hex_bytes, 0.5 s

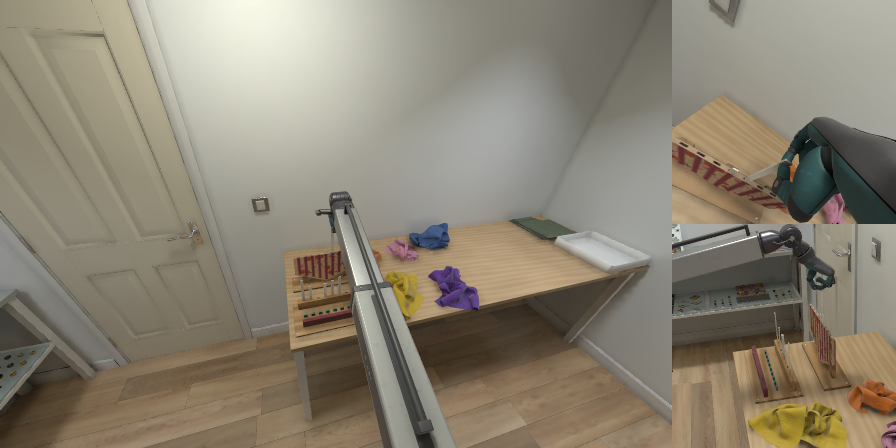R -11 575 888, 2 100 -5, -13 6 99, 0, tips 18 41 103, 20 52 102, 7 32 71, -8 28 65, -17 30 57. Base. Camera 1694, 0 51 86, 100 0 0

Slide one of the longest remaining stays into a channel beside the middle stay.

83285FCDD80D7EC802FFF800800800800800800800800800800800800800800800800800800
